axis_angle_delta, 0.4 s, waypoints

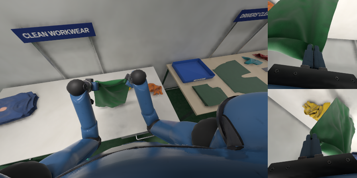R 529 -76 1231, 60 11 -79, -67 61 -43, 4. L 531 157 1231, 61 -11 -78, 18 98 1, 6. Base. Head -12 55. Camera 101 -15 1745, 56 -12 -82, -21 -98 0

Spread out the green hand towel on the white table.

right position: 0.0 0.0 0.4; rotation: -0.45 -0.50 0.74 0.2; gripper: 0.0
left position: 0.0 0.0 0.4; rotation: -0.14 -0.67 0.73 0.2; gripper: 0.4
